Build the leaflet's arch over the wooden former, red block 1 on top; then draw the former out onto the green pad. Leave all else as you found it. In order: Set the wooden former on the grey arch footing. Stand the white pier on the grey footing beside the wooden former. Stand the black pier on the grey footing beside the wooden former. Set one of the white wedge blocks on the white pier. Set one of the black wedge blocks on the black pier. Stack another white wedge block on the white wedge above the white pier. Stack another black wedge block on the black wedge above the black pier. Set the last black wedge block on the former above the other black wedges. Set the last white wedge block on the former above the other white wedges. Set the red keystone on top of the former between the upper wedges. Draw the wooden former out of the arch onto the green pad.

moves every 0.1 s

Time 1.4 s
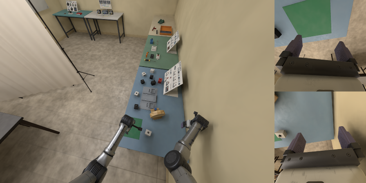C554 R609704297501600504597500476094e552650238 L484713299503600500446502416094e445663227 E512554

hold
E499509
E497530
E494551
E493558
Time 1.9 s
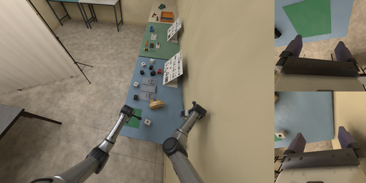C559 R607706306501600504597500476094e549651246 L482714308503600500446502416094e442665236 E511561

E495543
hold
hold
hold
hold
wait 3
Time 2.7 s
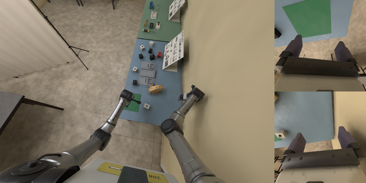C568 R609700309501600504598500479094e553645248 L484708307503600500449502414094e447659234 E510568

B504500503
B511500507
B520500512
B529500518
B537499523
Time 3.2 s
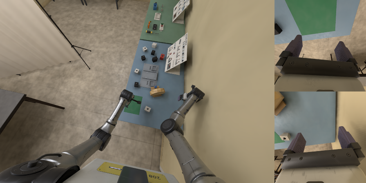C568 R605698311501600504598500479094e549643247 L480706309503600500449502414094e443657234 E510568

B544498527
B551498531
B557497535
B561494538
B565491540
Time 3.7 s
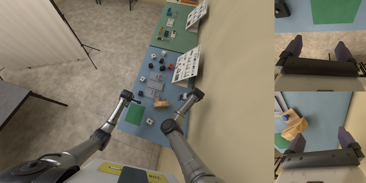C568 R608699314501600504598500479094e551645249 L483708313503600500449502414094e445658237 E510568

B569490542
B571488543
B571485544
B570482544
B569481544
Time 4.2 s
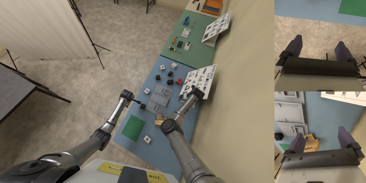C568 R610703310501600504597500477094e553648249 L485711310503600500447502415094e446662237 E510568

B566479543
B562478541
B557478537
B552478534
B546479531
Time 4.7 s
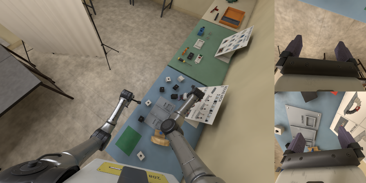C568 R606700314501600504598500480094e550646249 L481709311503600500450502414094e443659235 E510568

B539481527
B532484523
B525487518
B517490512
B510494507
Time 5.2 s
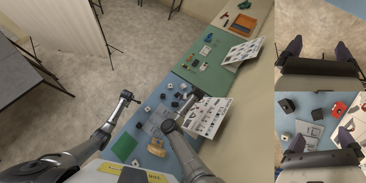C567 R607696312501600504598500480094e551642249 L482705309503600500449502414094e445656235 E510568

hold
hold
hold
hold
hold
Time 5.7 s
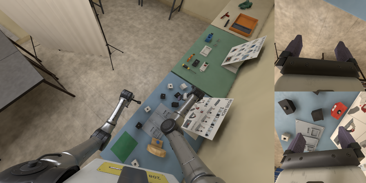C567 R607697311501600504598500480094e551642249 L482705309503600500449502414094e445656235 E510568

hold
hold
R499506495501497500486
R497512489503494501500
R494521479505489501500
R493525473506486501500
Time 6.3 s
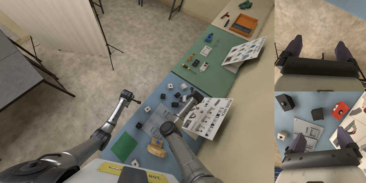C567 R606701307500600508599501488085e550645244 L482705309503600500449502414094e445656235 E510568

R492527468507484501500
R491524466508484501500
R490522464508483501500
R488520462508483501500
R487518460507484501500
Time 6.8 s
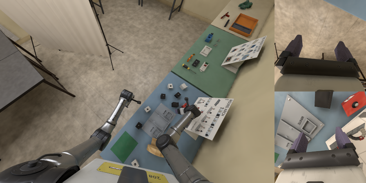C567 R601713289493598521598503519080e544653225 L482705309503600500449502414094e445656235 E510568

R485516459507484502500e491510456
R483513458507483502500
R482510456507483502500
R479507456507483503500
R478504456506483504500e499501447
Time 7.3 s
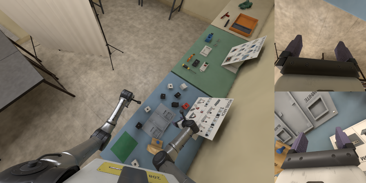C567 R592719266482594529588502548080e539656202 L482705309503600500449502414094e445656235 E510568

R477501455506483505500e502499445
R477499454506484506500e498496450
R474496456506484507500
R474494456506484507500
R474491456507484507500
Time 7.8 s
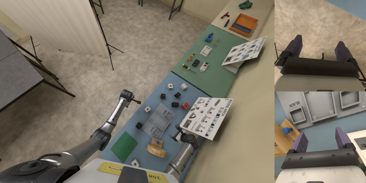C567 R579718243464588531570503572080e537654177 L482705309503600500449502414094e445656235 E510568

R473488457507485508500
R473485459507485508500
R474483460507485508500e500483459
R474481460508486509500e505480455
R474480460508486510500
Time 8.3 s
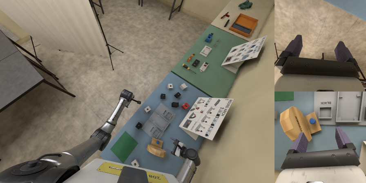C567 R566710221444577530547500588080e535645155 L482705309503600500449502414094e445656235 E510568

R473480462509487510500
R472482466509488510500
R473491473508490508500
R477501482506493506500
R484507493503496503500
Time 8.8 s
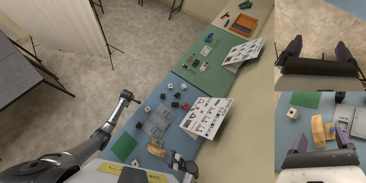C567 R552704205428564527530493595080e532637143 L482705309503600500449502414094e445656235 E510568

R492509499
R497506501
hold
hold
hold
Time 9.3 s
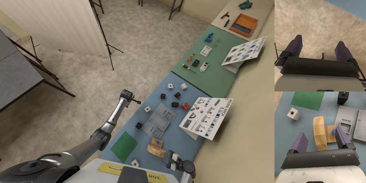C567 R550706204427563527528493596080e532637143 L482705309503600500449502414094e445656235 E510568

R497505500e504499497
R493512500500501500480e508499495
R488519501e504501499
R486523502500501500500
R485525504
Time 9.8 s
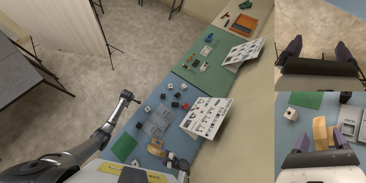C567 R545714205427563528530493595063e533637143 L482705309503600500449502414094e445656235 E510568

R487523505
R491517504
R495511502500500500460
R498505501500500500460
R500501500500500500460
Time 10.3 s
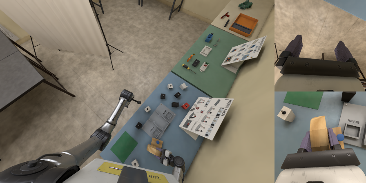C567 R541721206427562528530492595043e533640147 L482705309503600500449502414094e445656235 E510568

R500499500500500500460
R500499500500500500490
R500499500500500500490
R500499500500500500490
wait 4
R501499499
hold
hold
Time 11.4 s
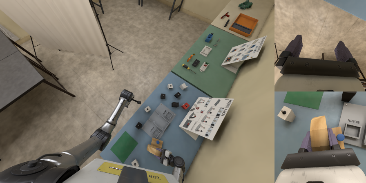C567 R541721206427563528530492595040e533640147 L482705309503600500449502414094e445656235 E510568

hold
R500491500
R500482500500499500500e503492488
R499475500499496500500e510489482
R497471499499492500500e512491484
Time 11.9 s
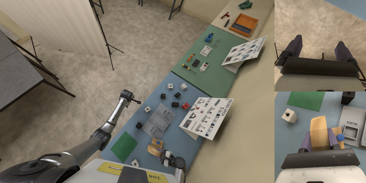C567 R541715206427563525527493596040e534637143 L482705309503600500449502414094e445656235 E510568

R492473501498488501500
R487478502498485501500
R483483504498483501500
R481487503498483501500
R480490504498484501500
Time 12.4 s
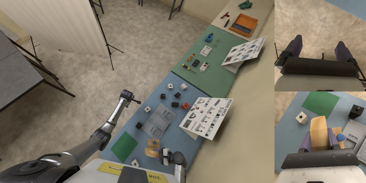C567 R534705207422563502501498600040e539637141 L482705309503600500449502414094e445656235 E510568

R481492504498486500500
R485494503499489500500
R490496501499493500500
R496498500
R499499500500499501500
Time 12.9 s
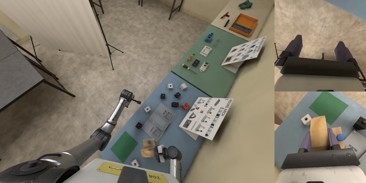C567 R527702208424563487484500599040e541639143 L482705309503600500449502414094e445656235 E510568

R500499500
hold
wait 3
R500500500
hold
hold
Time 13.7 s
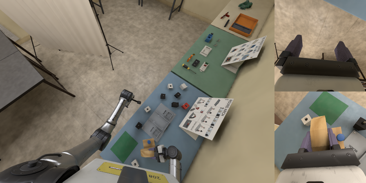C567 R527702208423563487484500599040e541639143 L482705309503600500449502414094e445656235 E510568

hold
B502499501
B509495505
B519488511
B530482517
B539476522
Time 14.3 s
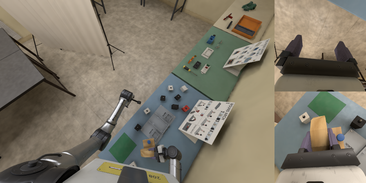C568 R527706209423563487484500599040e541642145 L482709310503600500449502414094e445659237 E510568

B546471527
B551467530
B554463532
B555461533
B554460533
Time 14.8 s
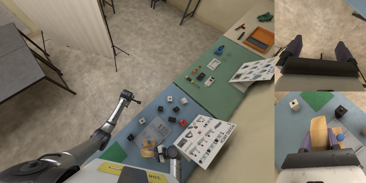C568 R527706209423563487484500599040e541643144 L483709310503600500449502414094e446659236 E510568

B550460531
B545462529
B538466525
R499499500500500500500 B531472521
B523479516
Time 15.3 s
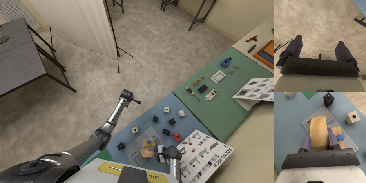C568 R525709207423563487483500599040e539645142 L480711307503600500450502414094e443662233 E510568

B514486510
B506494504
hold
hold
hold
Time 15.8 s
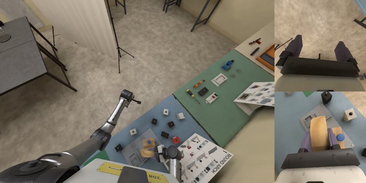C567 R523705208423563488485500599040e536642143 L479708309503600500448502415094e442658236 E510568

hold
hold
hold
hold
R496499496500496500500
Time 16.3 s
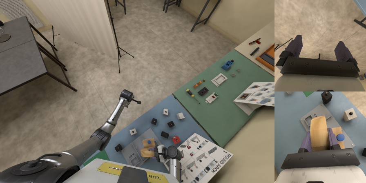C567 R523705208423563488485500599040e536642143 L480708309503600500448502415094e442658236 E510568

R491500492500491500500
R486501488500486500500
R484502487500483500500
R485507487500482500500
R488512489500482500500
